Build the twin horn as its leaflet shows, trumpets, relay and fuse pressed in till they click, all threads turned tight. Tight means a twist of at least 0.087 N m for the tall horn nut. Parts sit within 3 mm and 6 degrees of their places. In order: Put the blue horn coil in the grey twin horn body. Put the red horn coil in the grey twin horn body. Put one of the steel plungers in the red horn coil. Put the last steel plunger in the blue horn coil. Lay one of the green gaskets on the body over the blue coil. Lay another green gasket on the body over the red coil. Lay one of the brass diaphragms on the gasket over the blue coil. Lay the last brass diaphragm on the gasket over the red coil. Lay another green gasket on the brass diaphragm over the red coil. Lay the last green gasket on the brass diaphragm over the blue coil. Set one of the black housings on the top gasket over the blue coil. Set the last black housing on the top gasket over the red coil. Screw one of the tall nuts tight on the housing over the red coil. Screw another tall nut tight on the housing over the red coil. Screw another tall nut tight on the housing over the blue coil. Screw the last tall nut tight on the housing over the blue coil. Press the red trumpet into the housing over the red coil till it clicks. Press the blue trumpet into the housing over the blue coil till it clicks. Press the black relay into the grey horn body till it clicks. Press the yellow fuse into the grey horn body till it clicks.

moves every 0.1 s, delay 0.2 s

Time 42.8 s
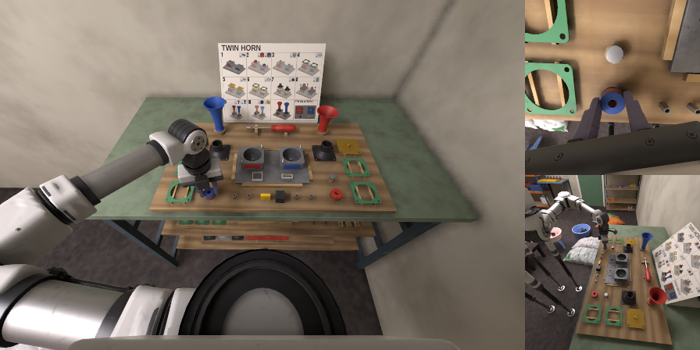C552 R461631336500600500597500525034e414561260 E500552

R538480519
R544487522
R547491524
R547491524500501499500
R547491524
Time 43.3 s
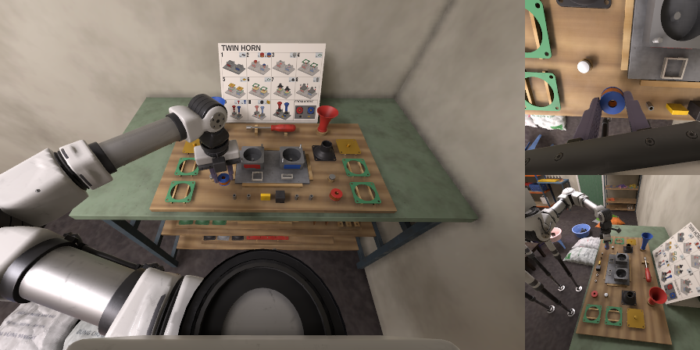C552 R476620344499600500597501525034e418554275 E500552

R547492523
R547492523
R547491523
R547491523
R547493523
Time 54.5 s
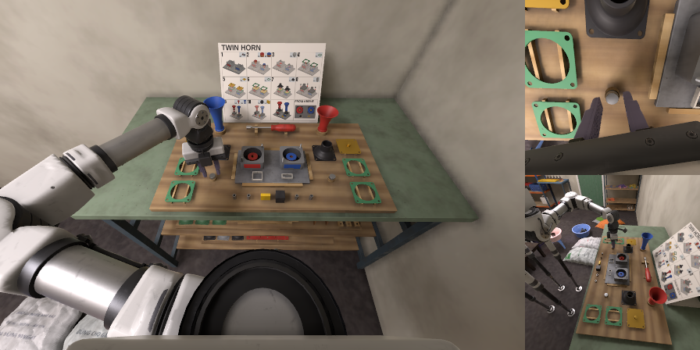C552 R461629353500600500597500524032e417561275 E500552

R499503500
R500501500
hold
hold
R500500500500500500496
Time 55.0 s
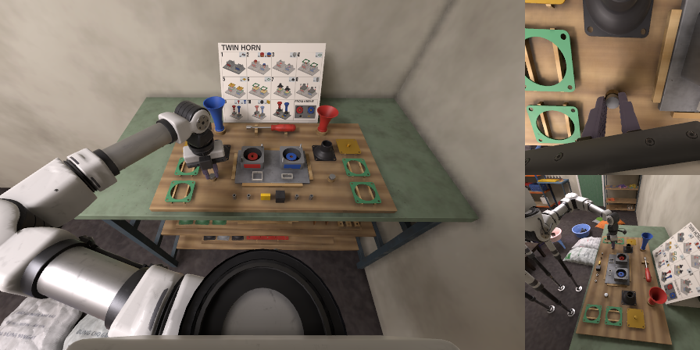C552 R461631353500600500597500524019e417562275 E500552

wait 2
R500489500
R502477501
R512470507
R525469514
R535475519
R540481522
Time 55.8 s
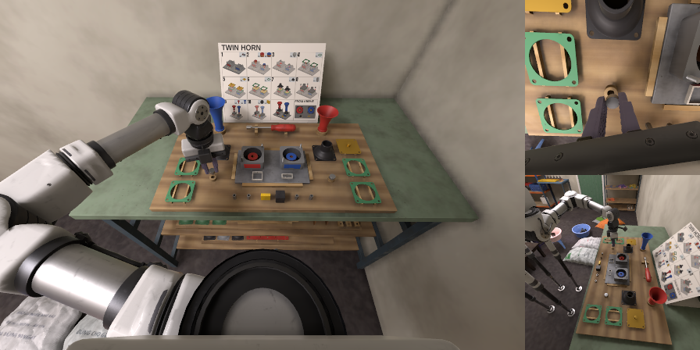C552 R463623354500600500597500524019e418558276 E500552

R543485524
R543489524
R540499522
R535508519
R522515512
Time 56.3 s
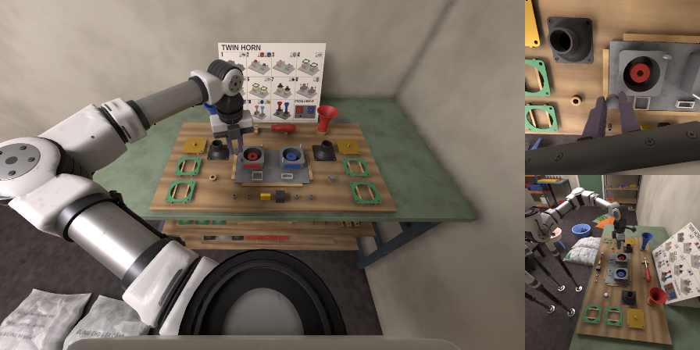C552 R484613366500600500597500524019e427552296 E500552

R509516506
R502510502
R501503500
hold
hold
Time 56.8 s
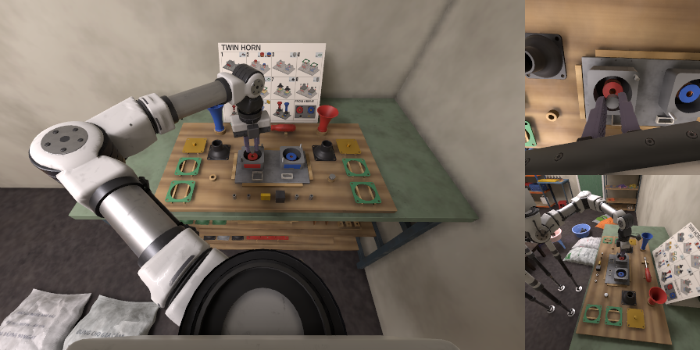C552 R494618371500600500597500524019e433555305 E500552

R499506501
R499511501
R500512501
R500511500
R500509500
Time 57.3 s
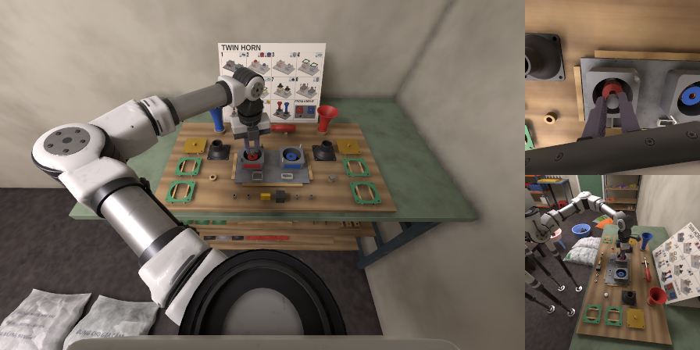C552 R494622371500600500597500524019e433557305 E500552

R500508500
R500505500
hold
hold
R500501500500500500510
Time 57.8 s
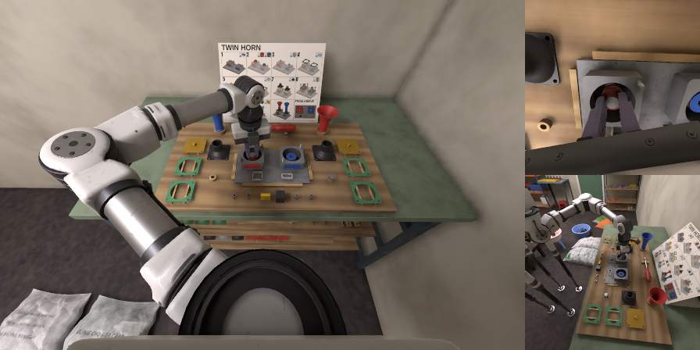C552 R494625372500600500597500524019e433558306 E500552

R500501500500500500507
hold
hold
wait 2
R500494500
R500485500
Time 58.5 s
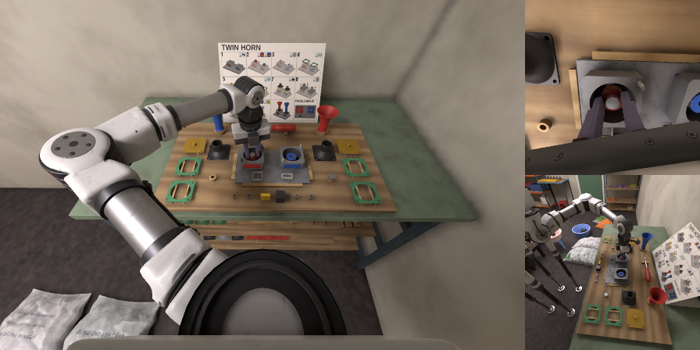C552 R494626371500600500597500524026e433558306 E500552

R509478497
R526477492
R542482488499500500506
R551491485
R554498484
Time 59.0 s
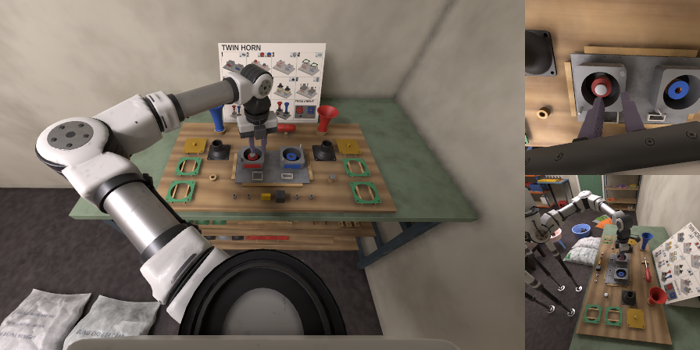C552 R501617369500600500597500524026e435554307 E500552

R555500484500500500500
R555500484
R555501483
R555502483
R555502484
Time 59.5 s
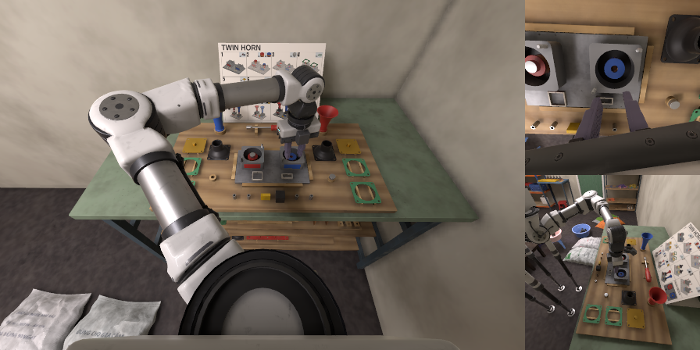C552 R534615360500600500597500524032e452550322 E500552

R553507485
R548517486
R535523490
R519523495
R507517499
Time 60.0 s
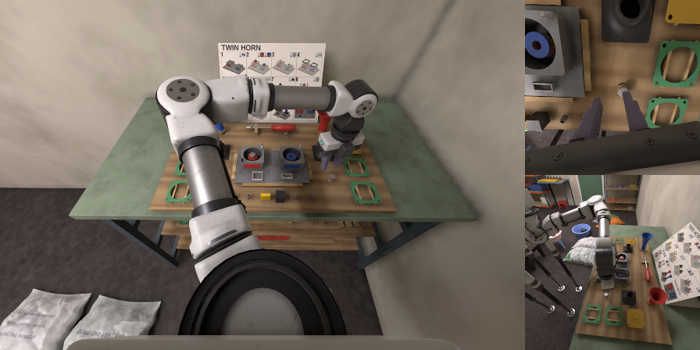C552 R558621353500600500597501524032e469551332 E500552

hold
R500502500
hold
hold
R500504500
R500508500
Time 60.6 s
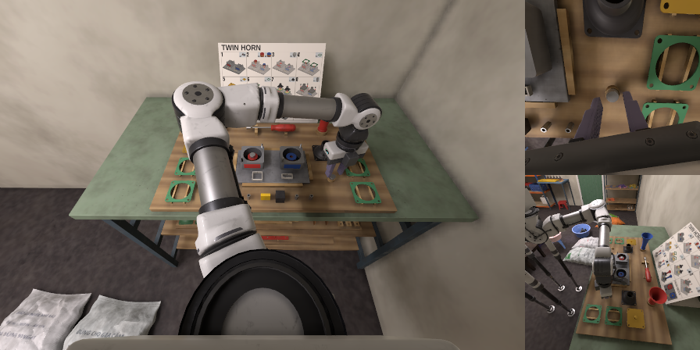C552 R561626352500600500597500524032e474555334 E500552

R500510500
R500509500500500500483
R500506500
R500503500
hold
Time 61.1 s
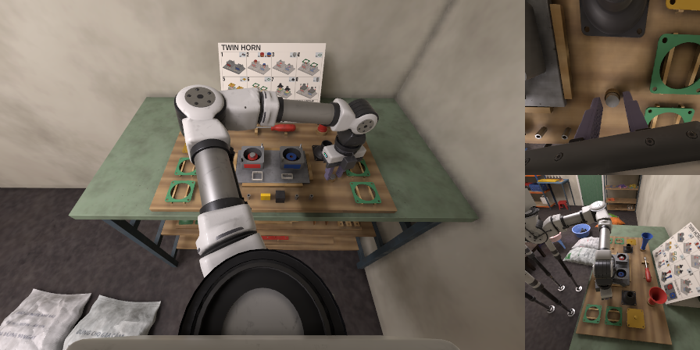C552 R561630352500600500597500524032e474557335 E500552

hold
hold
hold
hold
R500489500
R497477501
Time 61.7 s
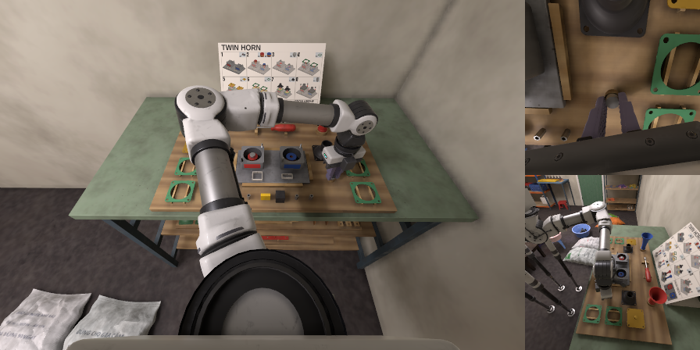C552 R561631352500600500597500524019e474557335 E500552

R485469508
R472468516
R460479524
R453492528
R450500528
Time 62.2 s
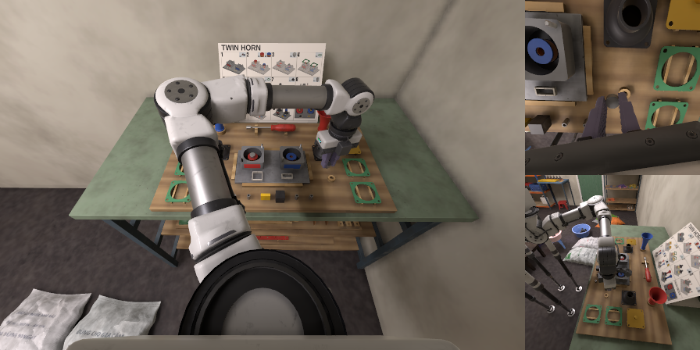C552 R553618357500600500597500524019e469552331 E500552

R452501527
R463502521
R476504514
R489504507
hold
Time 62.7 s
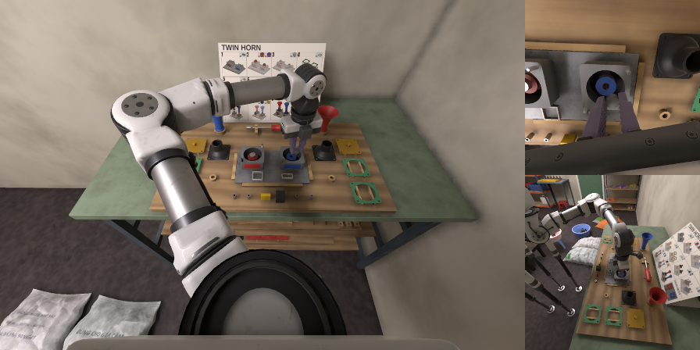C552 R529618370500600499597500524019e453553323 E500552

hold
hold
hold
R500506500
R500511501
R500513501
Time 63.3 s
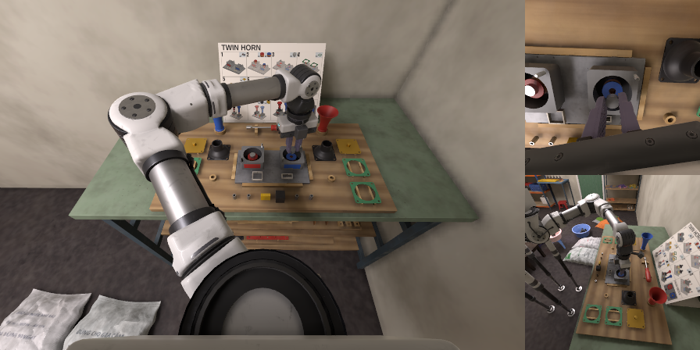C552 R528620371500600500597500524019e452554323 E500552

R500511500
R500509500
R500507500
R500505500
R500502500
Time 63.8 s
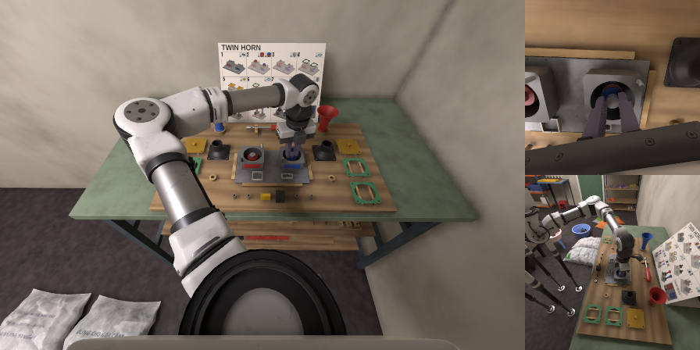C552 R528625371500600500597500524019e452556324 E500552

hold
hold
R500501500500500500510
R500501500500500500507
hold
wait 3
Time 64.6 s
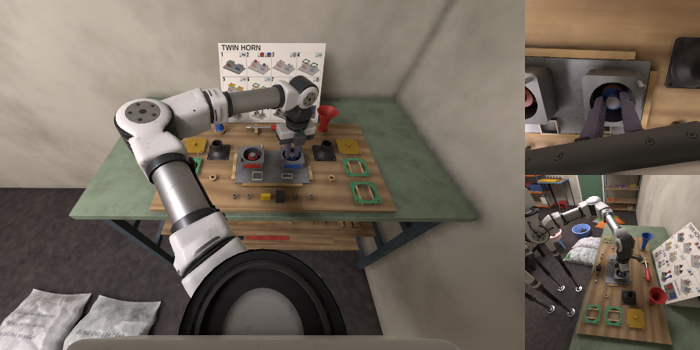C552 R528626371500600500597500524029e452557324 E500552

R500494500
R500484500
R506474499500501500500
R518467498500502500500
R534475496500504500540
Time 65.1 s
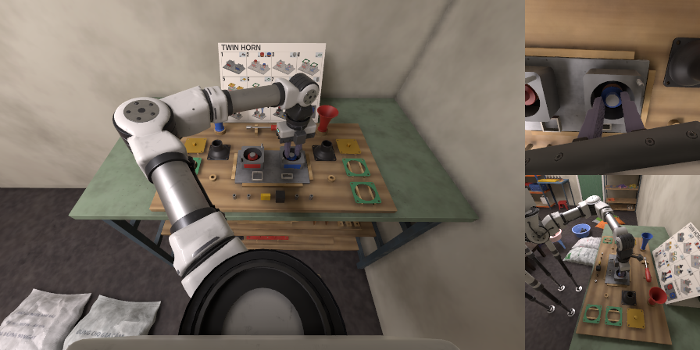C552 R528623371500600500597500524026e452555323 E500552

R547495494500506500540
R554511493500507500540
R555517493500507500540
R555517493500507500540
R555517493500507500540
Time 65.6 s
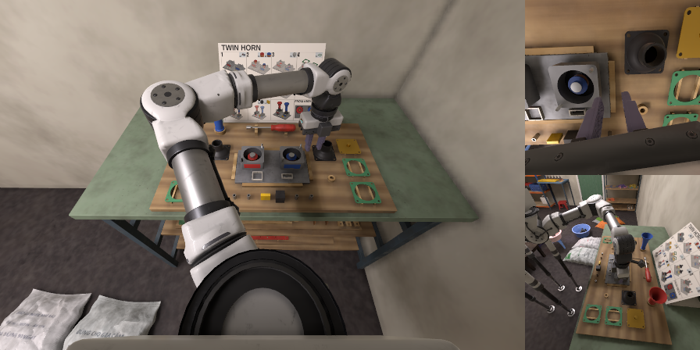C552 R547616369500600500599500516035e466552330 E500552

R554517493500507499528
R552517494501507499500
R544516495501506500500
R531514496500504500500
R517509498500502499500
